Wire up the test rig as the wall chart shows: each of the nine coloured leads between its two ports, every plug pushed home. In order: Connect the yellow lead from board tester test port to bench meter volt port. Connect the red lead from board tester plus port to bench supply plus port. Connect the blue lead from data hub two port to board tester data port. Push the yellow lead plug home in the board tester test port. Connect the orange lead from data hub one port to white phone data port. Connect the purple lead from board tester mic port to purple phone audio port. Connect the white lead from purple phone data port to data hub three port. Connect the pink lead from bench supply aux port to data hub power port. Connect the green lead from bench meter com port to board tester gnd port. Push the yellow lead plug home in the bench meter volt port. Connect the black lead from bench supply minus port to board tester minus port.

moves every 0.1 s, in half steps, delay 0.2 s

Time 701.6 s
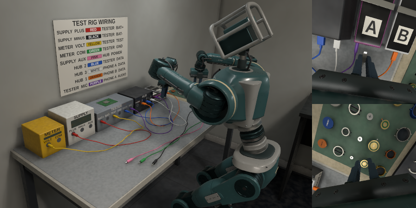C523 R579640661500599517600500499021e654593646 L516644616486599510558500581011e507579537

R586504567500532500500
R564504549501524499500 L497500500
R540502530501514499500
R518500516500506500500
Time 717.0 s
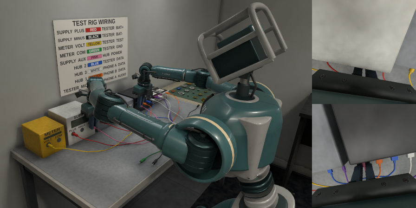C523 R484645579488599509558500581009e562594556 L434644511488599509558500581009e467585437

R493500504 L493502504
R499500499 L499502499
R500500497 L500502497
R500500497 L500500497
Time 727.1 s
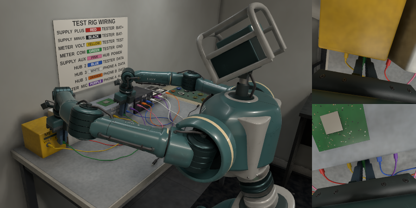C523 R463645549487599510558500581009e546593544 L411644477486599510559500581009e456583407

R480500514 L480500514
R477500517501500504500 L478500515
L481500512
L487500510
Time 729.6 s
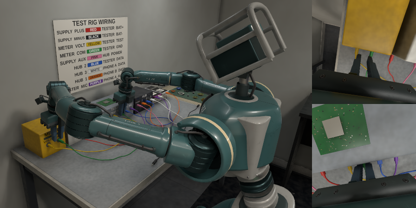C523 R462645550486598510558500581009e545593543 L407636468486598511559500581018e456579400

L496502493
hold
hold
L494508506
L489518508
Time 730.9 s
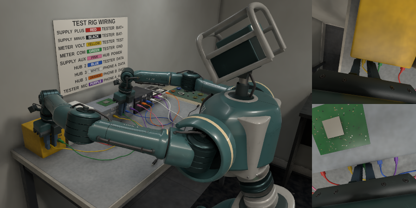C523 R462645550486598510558500581009e545593543 L403645468486598510559500581018e455584402

hold
hold
hold
hold
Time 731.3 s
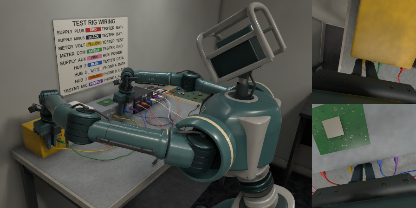C523 R462645550486598510558500581009e545593543 L403645468486598510558500581010e455584402

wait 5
L494500503
L490500507
L484500510
R500500500 L483500511
R500500500 L483500511501500504500
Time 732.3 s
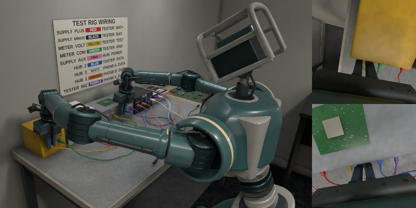C523 R462645550485598510558500581009e545593543 L402645468487599509558500581010e456584405

L486500508
L494498503
L503498497
L504498496
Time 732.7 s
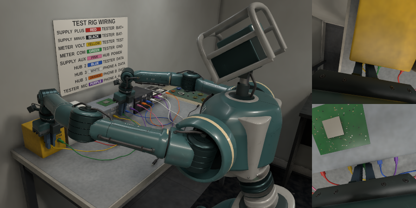C523 R462645550485598510558500581009e545593543 L402645468488599508559500581010e456584405

hold
hold
R500500503500500500510 L500498500499500499510
R501498501500500500509 L500496500499500499509
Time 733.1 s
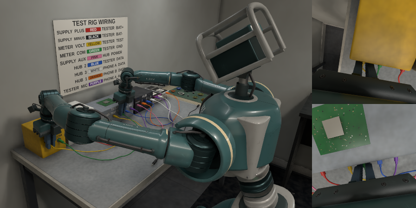C523 R462645550486599510558500581009e545593543 L402645468486598510559500581009e455584403

R504484496 L501486499
R511468495500502500503 L510474496500498500503
R537460509500510500500 L527460491500492500500
R565462530500520500500 L547456491500484500500
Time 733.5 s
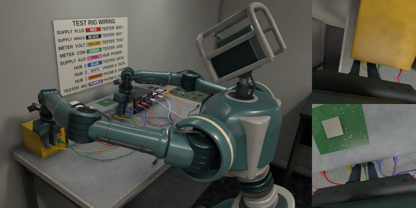C523 R463643550486599510558500581019e546592544 L402643468486599510558500581018e456583403

R591478551500530500500 L575472494500470500500e508462459
R606498564500538500500 L599494496500456500500
R612506570499542499500 L609506498500450497500
R613506569499542499500 L612508498500448497500
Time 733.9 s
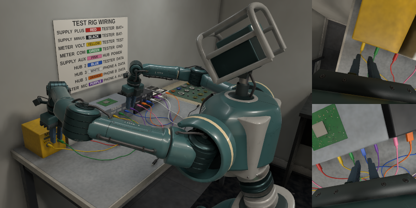C523 R478637558488598513571500570021e563590556 L415636466484598507544500590021e457575394

R612506570499540499500 L612508498500446497500
R612506570499540499500 L612506498499446499500
R612506570500542500500 L612506498499448499500e508474514
R612506570500542500500 L612506498500448497500e509472521
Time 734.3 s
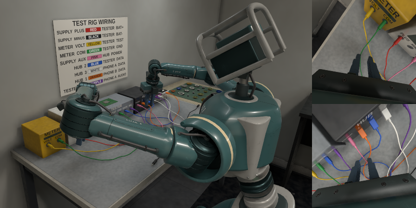C523 R503638573492598515589500545021e585591564 L439637466482598501506500600021e458571392

R613506569499540499500 L615508498500446497500
R612506567499540499500 L615508498499446499500
R610506569500542500500 L613506499499448499500
R610506569500542500500 L612506498500448497500
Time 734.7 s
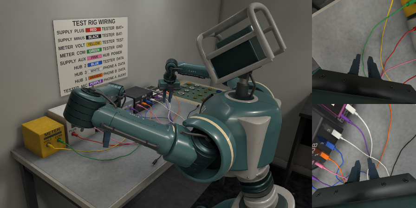C523 R527639588497598517599500515021e605593565 L463639465483598494467500594021e460566398

R612506567499540499500 L612506498500446497500e517474553
R612506567499540499500 L610506499500446500500
R608506566500540500500 L605506499500450500500
R596506560500536500500 L593506499500456497500
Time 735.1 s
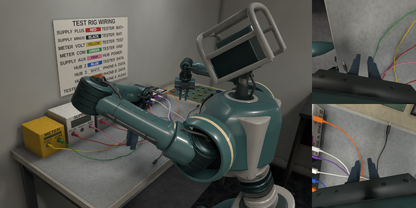C523 R551640603502599517599500484021e620594563 L487640465487598488433500574021e464560410

R571502545500526500500 L566504500500468497500
R546502528501516499500 L541502499500480500500
R521500513501508499500 L520500500
hold
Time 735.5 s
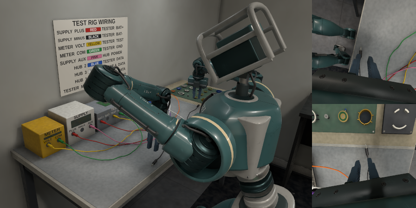C523 R570641615506599515592500462021e627594561 L505641465490598485415500553021e468558418

R500500500
hold
R500502500 L500502500
R500512500 L499512501501496499500
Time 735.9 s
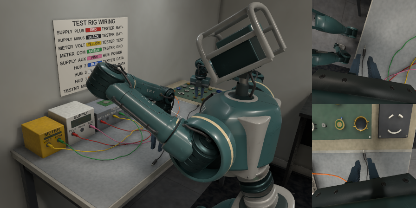C523 R572641616507598516591500460021e627594561 L506641465491598485414500551021e468558419

R500524500500502500500 L497526500499494499500
R500540500 L497542500499492499500
R500552500500502500500 L496552501500488500500e497518517
R501550499e503504500 L496548501
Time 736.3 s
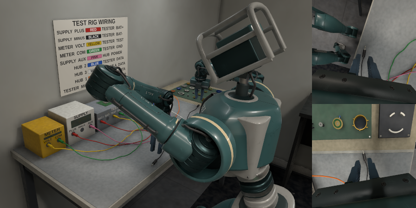C523 R572646616507598516591500459021e627595561 L506646465492598484412501548021e467560421

R503538500 L500538500500496500500
R500528500 L500530500
R500524500 L500524500
R500514500 L500512500
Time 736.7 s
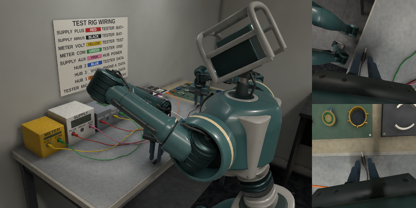C523 R572656615507598516591500458021e627596561 L505655465493598484410501544021e467564424

R500504500
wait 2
R500502500500500500479 L500504500500500500479
L500502500
hold
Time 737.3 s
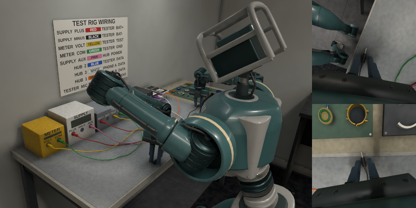C523 R572656615507598516591500458021e627597561 L505656465492598484410500544021e467564425

hold
hold
R499500501 L500500500
R499486501 L500490500
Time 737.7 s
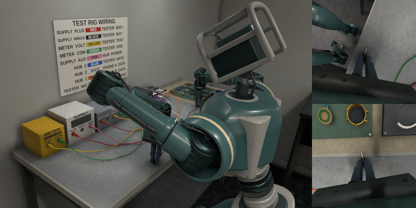C523 R572656615507598516591500458009e627597561 L505656465492598484410500544009e467564425

R497466500 L500478500
R493442496500498500500 L500458500
R479430490500492500500 L494442503500502500500
R442446475500482500500 L476444512500512500500
